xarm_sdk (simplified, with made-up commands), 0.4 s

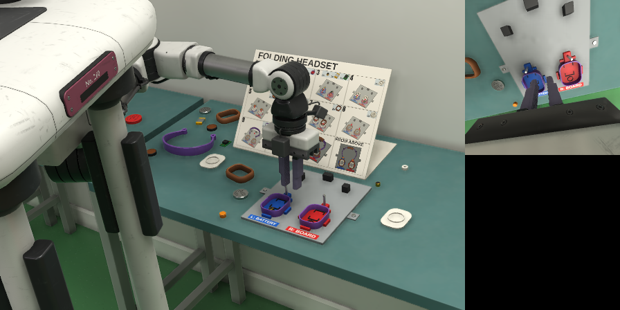R 492 -324 808, -7 3 -100, -38 -92 0, 19. Base. Camera -642 -601 1546, 82 29 -49, 27 -96 -10
arm.set_servo_cartesian([492.0, -323.8, 807.6, 179.8, 4.3, -22.4])
arm.set_gripper_position(143)
base.move(0.0, 0.0, 0.0)

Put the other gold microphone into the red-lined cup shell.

arm.set_servo_cartesian([549.8, -410.3, 809.4, 179.8, 2.2, -28.5])
arm.set_gripper_position(176)
